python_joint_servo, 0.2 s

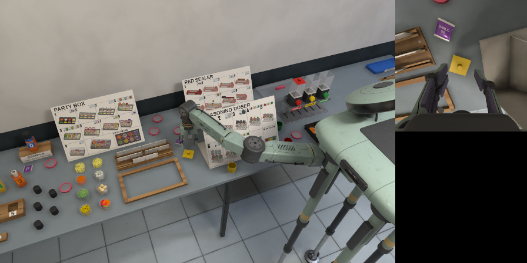R joints -77 97 89 51 -95 -96 41, 649 526 865, 0 0 -100, -26 -97 0, 58. Torso joints 610. Base. Camera -394 878 2107, 65 -25 -72, -36 -93 0
arm.servo_j([-1.340, 1.695, 1.548, 0.889, -1.651, -1.669, 0.707])
arm.gripper.move(0.058)
torso.move(0.610)
base.move(0.000, 0.000, 0.000)

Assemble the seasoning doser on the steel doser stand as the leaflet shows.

arm.servo_j([-1.352, 1.673, 1.552, 0.899, -1.637, -1.653, 0.710])
arm.gripper.move(0.032)
